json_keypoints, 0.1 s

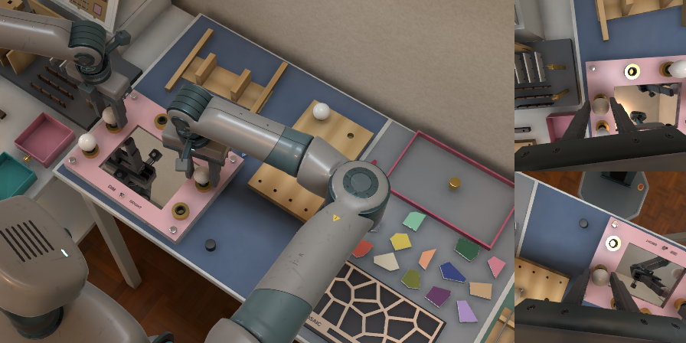R 507 58 851, -1 0 -100, -17 98 0, 47. L 531 313 850, 0 0 -100, -1 -100 0, 47. Base. Camera -43 -431 2226, 40 25 -88, 51 -86 -2
{"right": {"points": [507.8, 58.5, 970.5, 513.1, 25.0, 850.6, 501.3, 91.3, 850.5]}, "left": {"points": [530.4, 313.0, 969.7, 530.4, 280.2, 849.6, 531.0, 346.7, 849.8]}, "base": [0.0, 0.0, 0.000]}

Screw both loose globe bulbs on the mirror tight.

{"right": {"points": [507.8, 58.7, 970.6, 507.7, 31.7, 850.7, 506.3, 85.1, 850.6]}, "left": {"points": [530.3, 313.6, 969.5, 527.1, 287.9, 849.4, 533.9, 340.0, 849.6]}, "base": [-0.1, -0.1, 0.000]}
